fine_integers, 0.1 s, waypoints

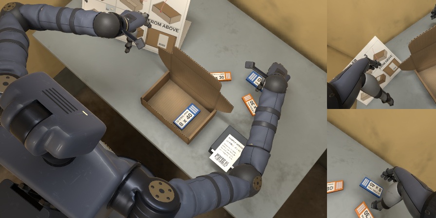R 694 -273 99, 0 14 -99, 100 -4 -1, 78, tips 15 0 125, 21 93 125, 4 93 126, -12 94 122, -28 94 107. L 499 152 254, 0 0 -100, -100 0 0, 96, tips 15 12 123, 21 -106 124, 4 -106 125, -13 -107 122, -28 -104 102. Base. Camera 32 -281 1332, 27 19 -94, 58 -82 0
69381,-27342,9911,-21913,-20939,-1463,7800,1500,-3,12458,2069,9309,12519,378,9286,12556,-1227,9395,12177,-2754,9441,10728,49918,15248,25360,-22212,22185,15,9600,1513,1200,12309,2107,-10568,12423,400,-10622,12529,-1251,-10688,12155,-2808,-10442,10219,0,0,0

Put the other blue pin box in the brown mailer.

70910,-26767,8368,-22744,-20594,-1339,7780,1505,34,12458,2066,9249,12564,380,9242,12555,-1226,9411,12176,-2755,9461,10737,49890,15237,25370,-22228,22208,13,9600,1513,1200,12309,2107,-10568,12423,400,-10622,12529,-1251,-10688,12155,-2808,-10442,10219,19,-2,5
